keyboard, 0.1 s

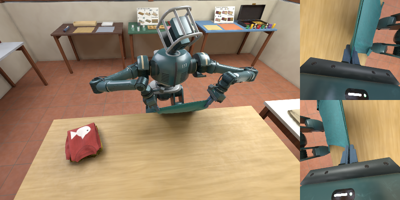R 51 632 575, 44 90 -2, 13 -8 -99, 3. L 360 633 609, -40 91 -11, -12 6 99, 3. Base. Camera 842, 0 70 72, 100 -1 0

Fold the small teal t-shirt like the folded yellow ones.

R> d1 f5 s6 L> d1 f5 s6 i1 x3
